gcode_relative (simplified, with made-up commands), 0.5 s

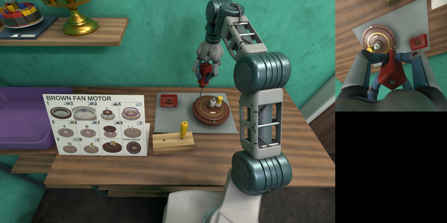R 640 102 1087, 0 0 -100, 83 56 0, 34, tips 0 -25 156, 28 0 157, 0 28 156, -26 0 157. Base. Head 9 51. Camera 16 176 1555, 62 10 -78, 16 -99 0

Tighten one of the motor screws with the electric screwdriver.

G91 G1 X31.0 Y-103.8 Z-0.5 A0.0 B0.0 C0.0 S19.8
